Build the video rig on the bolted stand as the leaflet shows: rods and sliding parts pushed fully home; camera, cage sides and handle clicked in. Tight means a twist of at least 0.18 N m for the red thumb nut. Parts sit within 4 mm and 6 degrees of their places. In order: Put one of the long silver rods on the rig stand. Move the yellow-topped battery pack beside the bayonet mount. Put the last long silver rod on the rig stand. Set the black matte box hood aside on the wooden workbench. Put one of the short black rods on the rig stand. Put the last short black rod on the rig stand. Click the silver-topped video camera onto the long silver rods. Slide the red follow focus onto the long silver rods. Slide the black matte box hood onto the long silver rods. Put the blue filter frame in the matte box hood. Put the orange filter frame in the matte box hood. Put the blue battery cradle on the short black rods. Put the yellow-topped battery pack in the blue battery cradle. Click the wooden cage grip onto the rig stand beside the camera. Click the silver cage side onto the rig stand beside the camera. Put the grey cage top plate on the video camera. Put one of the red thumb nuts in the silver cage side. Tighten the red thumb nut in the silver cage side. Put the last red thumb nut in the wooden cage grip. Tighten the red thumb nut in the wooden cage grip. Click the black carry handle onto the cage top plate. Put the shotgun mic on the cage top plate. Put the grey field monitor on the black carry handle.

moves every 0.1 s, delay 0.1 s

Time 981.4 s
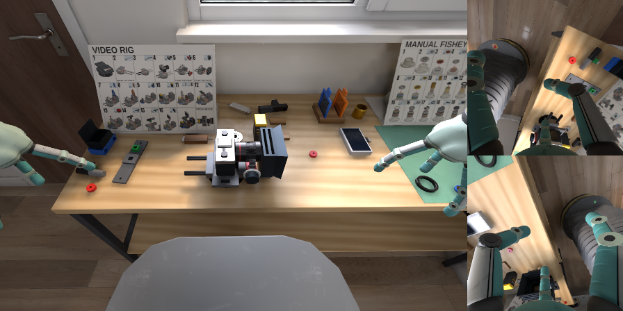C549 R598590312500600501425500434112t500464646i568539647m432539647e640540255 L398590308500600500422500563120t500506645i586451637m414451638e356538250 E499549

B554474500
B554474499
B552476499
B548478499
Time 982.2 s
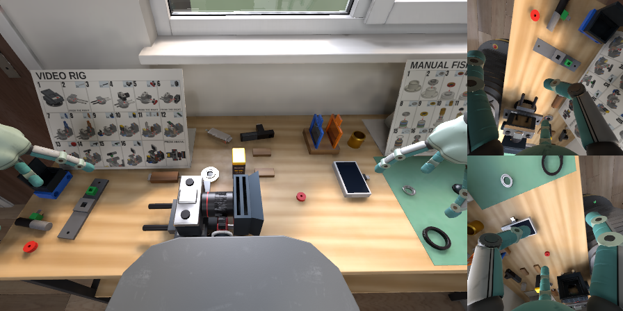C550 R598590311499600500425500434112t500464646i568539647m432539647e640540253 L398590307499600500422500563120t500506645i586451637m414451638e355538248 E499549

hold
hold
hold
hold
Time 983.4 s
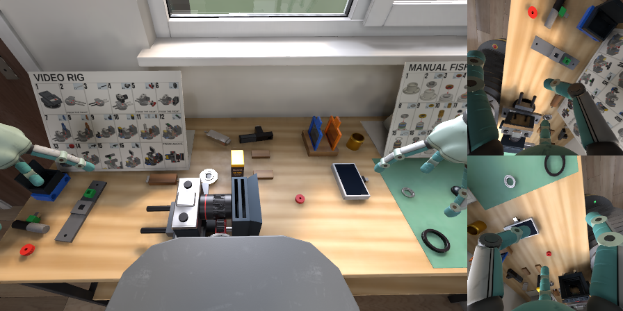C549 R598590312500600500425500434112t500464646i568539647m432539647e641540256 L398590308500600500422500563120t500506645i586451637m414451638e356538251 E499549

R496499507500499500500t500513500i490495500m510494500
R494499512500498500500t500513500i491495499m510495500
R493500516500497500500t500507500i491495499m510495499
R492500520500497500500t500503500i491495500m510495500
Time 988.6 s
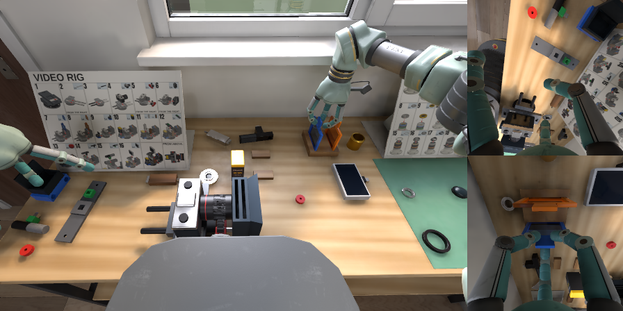C550 R569609379500600500451500413019t500483647i516509646m485509646e595544313 L398590307500600500422500563120t500506645i586451637m414451638e356538250 E499549

Rt500505500i496498500m504498500
Rt500505500i496497500m504498500
Rt500505500i496497500m504497500
Rt500500499i496497500m500499500
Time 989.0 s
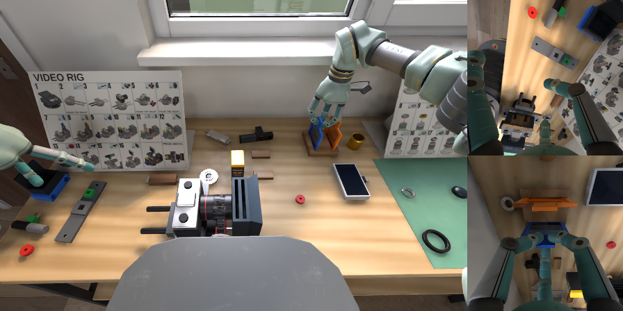C550 R569609379500600500451500413010t500488647i512507647m488508647e595544313 L398590307500600500422500563120t500506645i586451637m414451638e356538250 E499549

R501499499t500499500i495498500m499500500
Ri495498499
Ri494497499
Rt500508496i490495494m511494494
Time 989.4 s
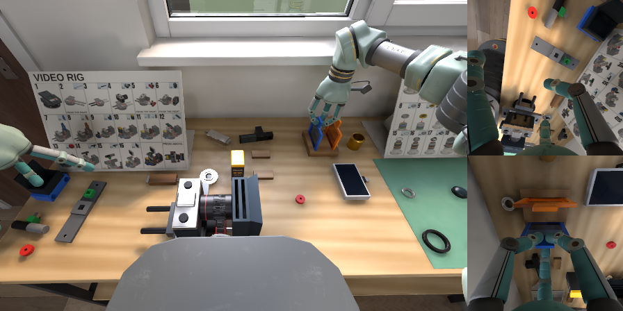C550 R569609379500600501451500413008t500488647i508504647m486508647e594544313 L398590307500600500422500563120t500506645i586451637m414451638e356538251 E499549

Rt500522486i474485478m529483479
Rt500532475i463480459m541477460
Rt500533472i461479453m542477454
Rt500532474i462480455m541477455
hold
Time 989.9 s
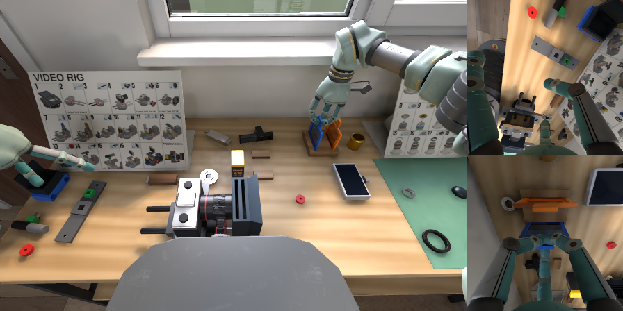C550 R569609379500600500451500413000t500493644i505501645m489505646e594544313 L398590307500600500422500563120t500506645i586451637m414451638e356538250 E499549

Rm541477456
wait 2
R500488499
R500477499
R500468499
R501468498
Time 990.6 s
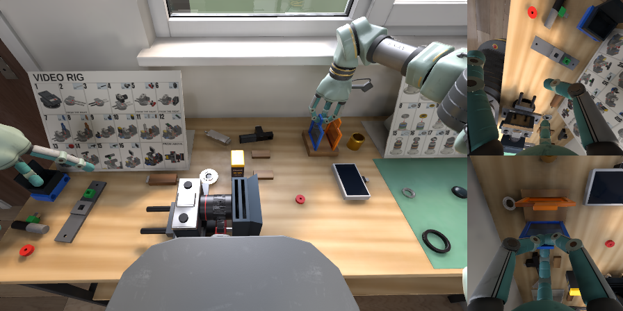C550 R569606379500600500451500413000t500493644i505501645m489505646e594542313 L398590307500600500422500563120t500506645i586451637m414451638e356538250 E499549

R501477498
hold
hold
hold
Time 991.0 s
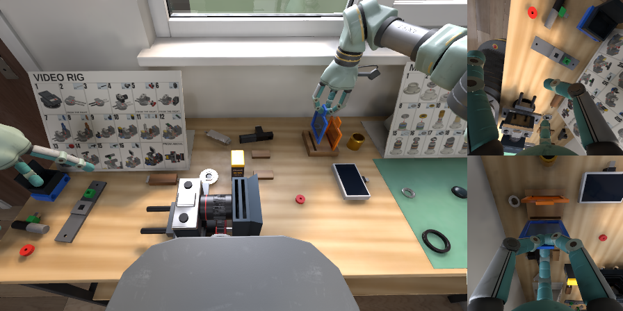C550 R569598379500600501451500413000t500493644i505501645m489505646e594537312 L398590307500600500422500563120t500506645i586451637m414451638e357538251 E499549

hold
hold
R493493490
R484487480
R474480469
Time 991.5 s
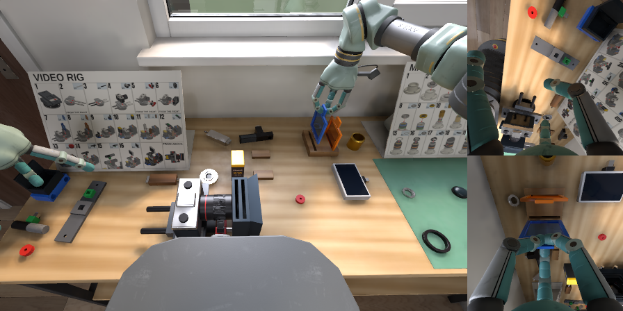C550 R568597378500600500451500413000t500493644i505501645m489505646e594537312 L398590307500600500422500563120t500506645i586451637m414451638e356538250 E499549

R468476462
R464474458499500501500
R463474457
R462476456
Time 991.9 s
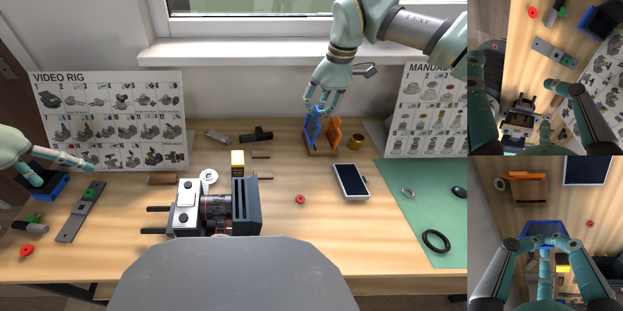C550 R556589365500600501451500413000t500493644i505501645m489505646e599533309 L398590307500600500422500563120t500506645i586451637m414451638e356538251 E499549

R462478456
R461479455499500501500
R461480455
R461480455
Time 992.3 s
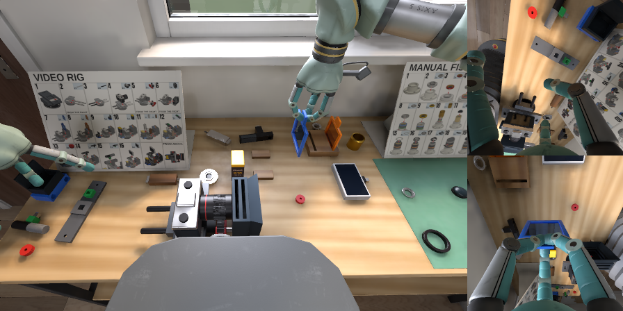C550 R543581350499600500451500413000t500493644i505501645m489505646e600528308 L398590307500600500422500563120t500506645i586451637m414451638e357538251 E499549

R461480455
R461480455499500502500
R461481455
R461482455
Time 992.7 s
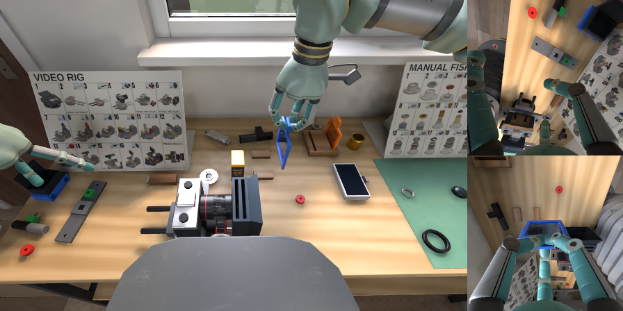C550 R528575335498600500451499413000t500493644i505501645m489505646e596525309 L398590307500600500422500563120t500506645i586451637m414451638e357538251 E499549

R461483454
R460485454500499501500
R460487454
R462489456
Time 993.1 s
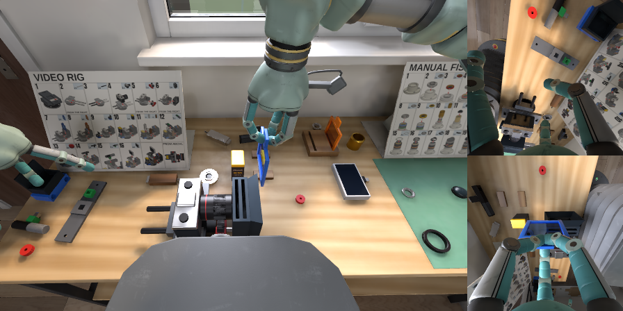C550 R514569319497600500451498413000t500493644i505501645m489505646e587522313 L398590307500600500422500563120t500506645i586451637m414451638e357538251 E499549

R466493459499500501500
R476503471
R487512483
R496513493
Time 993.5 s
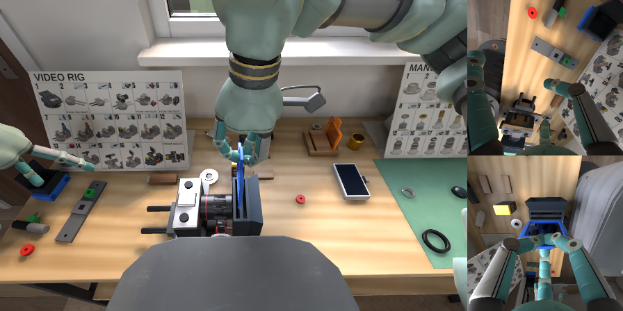C550 R503569306496600499452498413000t500493644i505501645m489505646e574521316 L398590307500600500422500563120t500506645i586451637m414451638e357538251 E499549

hold
hold
R501499499
hold
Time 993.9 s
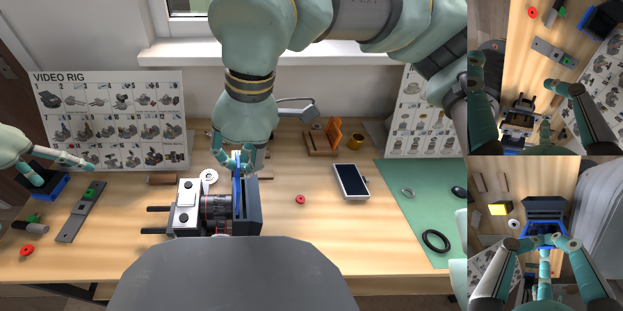C550 R502571305496600499452497413000t500493644i505501645m489505646e573524317 L398590307500600500422500563120t500506645i586451637m414451638e357538251 E499549

hold
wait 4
R502499499
hold
hold
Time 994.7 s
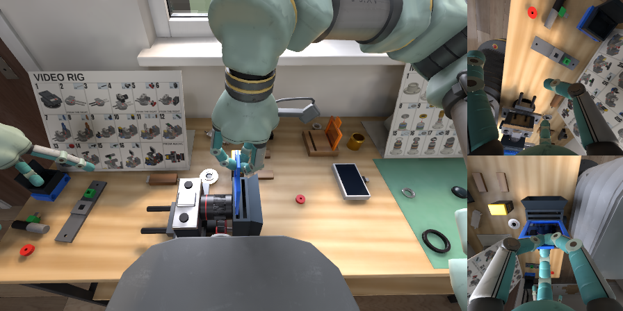C550 R502571305496600499452497413000t500493644i505501645m489505646e573524317 L398590307500600500422500563120t500506645i586451637m414451638e357538251 E499549

hold
R503502498501501501500
R504506497
R503508498501501501500
R502507498
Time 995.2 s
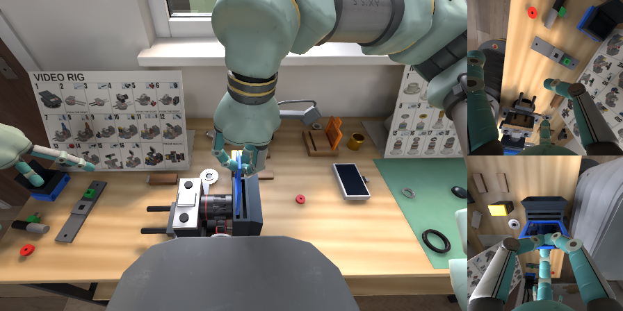C550 R503573305495600500451497413000t500493644i505501645m489505646e574525318 L398590307500600500422500563120t500506645i586451637m414451638e357538251 E499549

R501506499
R501506499
R501504499
hold
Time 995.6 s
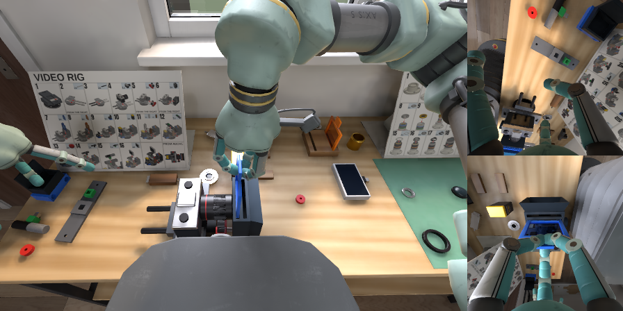C550 R503575305495600500451498413000t500493644i505501645m489505646e574527318 L398590307500600500422500563120t500506645i586451637m414451638e357538251 E499549

hold
hold
R501509499
R501519499
R501527499
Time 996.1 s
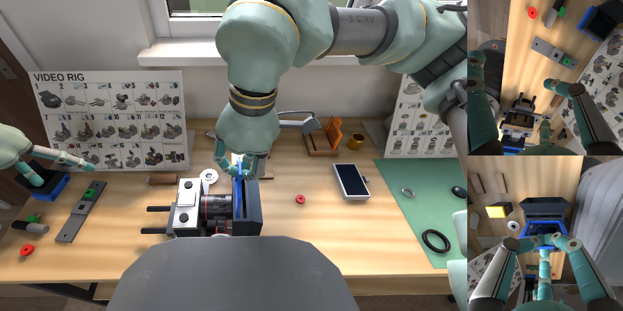C550 R503577305495600500451498413000t500493644i505501645m489505646e574528318 L398590307500600500422500563120t500506645i586451637m414451638e357538251 E499549

R501528499
R500529499
R500528499
R500527499
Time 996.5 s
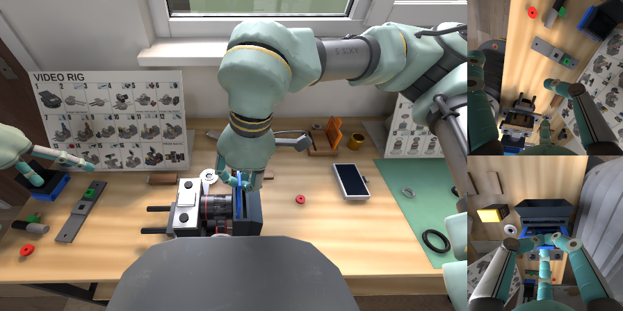C550 R503587305495600500451497413000t500493644i505501645m489505646e574535319 L398590307500600500422500563120t500506645i586451637m414451638e357538251 E499549

R501524499
R501519499
R501512499
R501506499
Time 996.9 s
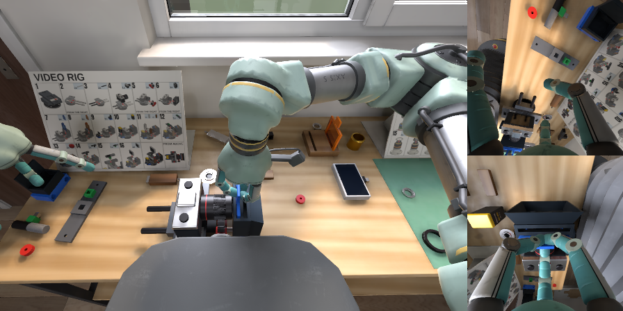C550 R503596305495600500451497413000t500493644i505501645m489505646e574541320 L398590307500600500422500563120t500506645i586451637m414451638e357538251 E499549

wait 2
R501500499t500525482i468483469m534481470
Rt500509495i487493492m514492492
R501499499t500499500i501500500m499500500
Rt500498500i502501500m499501500
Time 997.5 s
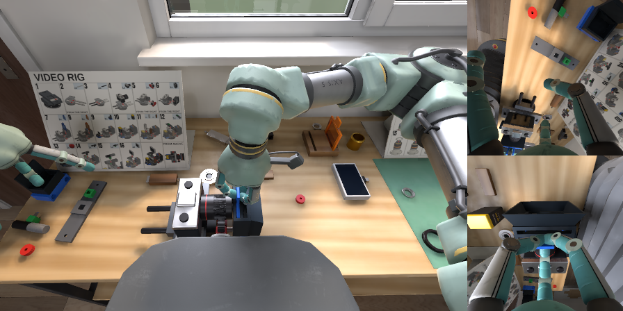C550 R502597305495600500451498413001t500493644i505501645m489506646e574542320 L398590307500600500422500563120t500506645i586451637m414451638e357538251 E499549

Rt500497500i502501500m498501500
Rt500497499i503502499m498501499
Rt500494501i509506501m495503500
R501499499t500493502i510507501m494504500
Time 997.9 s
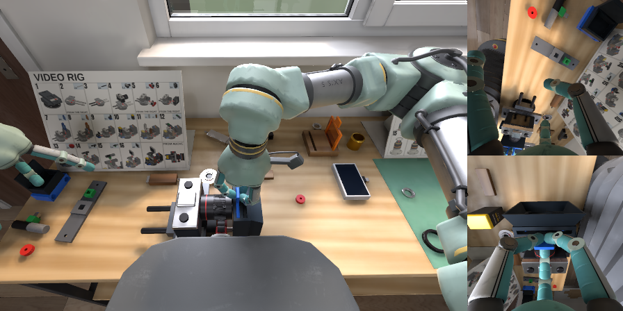C550 R503597305495600500451497413007t500489644i508502645m486507646e574542320 L398590307500600500422500563120t500506645i586451637m414451638e357538251 E499549

Rt500494502i507506502m497502501
Rt500496501m500501500
Rm501500500
hold
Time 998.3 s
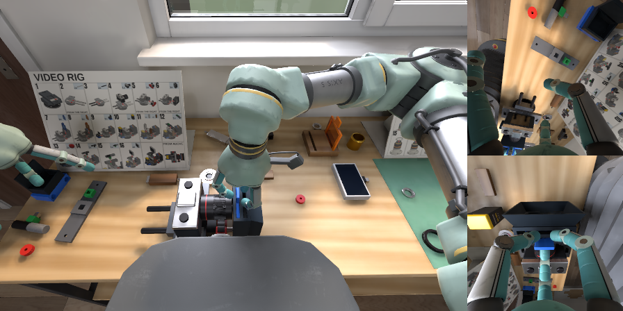C550 R503597305495600500451498413023t500481646i517509647m482510646e574542320 L398590307500600500422500563120t500506645i586451637m414451638e357538251 E499549

Rt500499500
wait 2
R501492499
R501485499
R501475499
R501470499
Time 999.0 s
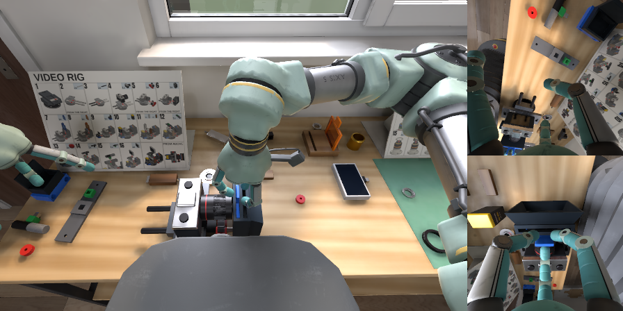C550 R503594305495600500451498413024t500480646i517510647m482510646e574540320 L398590307500600500422500563120t500506645i586451637m414451638e357538251 E499549

R501469499
R501473499
R501482499
hold
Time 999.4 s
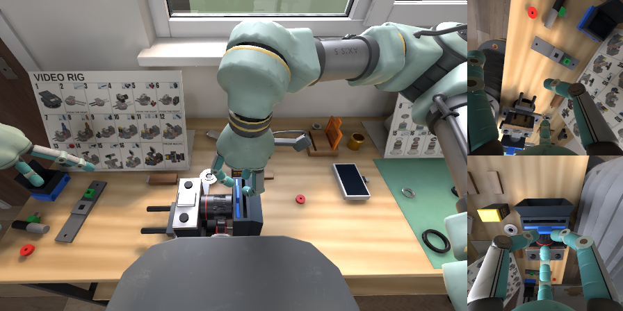C550 R503585305495600500451498413024t500480646i517510647m482510646e574534319 L398590307500600500422500563120t500506645i586451637m414451638e357538251 E499549

hold
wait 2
R510500507500503500500t500504500i495497500m504498500
R520501516500507500500
R533503527500512500500t500504500m504498500
